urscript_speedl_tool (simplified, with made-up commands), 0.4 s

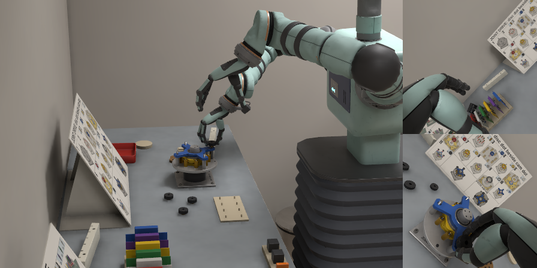R 35 739 1983, 1 100 -1, -99 1 -12, 20, tips 13 23 104, 18 55 105, 4 56 105. L 49 455 1462, 0 100 0, 99 0 11, 81, tips 13 10 103, 18 -89 104, 3 -90 105. Base. Camera 859, 0 34 94, 100 0 0

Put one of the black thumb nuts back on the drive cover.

right: speedl(in_tool([0.001, 0.001, 0.000, -0.01, -0.01, 1.51]), a=5)
right: rq_move(238)
right: set_thumb([-0.002, -0.009, 0.003])
right: set_index([0.000, 0.008, 0.003])
right: set_middle([-0.001, 0.004, 0.001])
left: speedl(in_tool([-0.001, -0.001, 0.001, 0.00, 0.00, 0.00]), a=5)
left: rq_move(0)
left: set_thumb([0.000, 0.000, 0.000])
left: set_index([0.000, 0.000, 0.000])
left: set_middle([0.000, 0.000, 0.000])
set_base([0.000, 0.000, 0.000])
